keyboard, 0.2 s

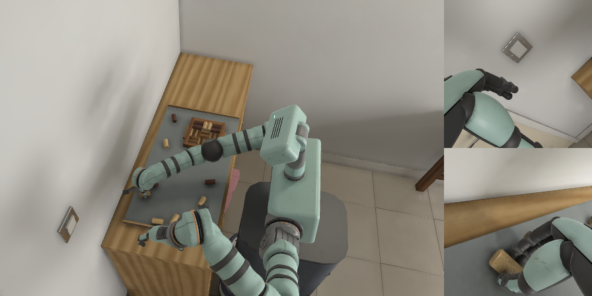R -244 1342 763, 6 97 -21, -26 22 94, 19, tips 12 22 105, 18 53 106, 3 54 106. L -98 912 364, 0 100 0, 98 0 -18, 81, tips 13 10 103, 18 -89 104, 3 -90 105. Base. Camera 1367, 5 80 60, 100 -7 0

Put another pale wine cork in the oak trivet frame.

R> x15 thumb 0 0 -1 index 0 0 -1 middle 0 -1 0
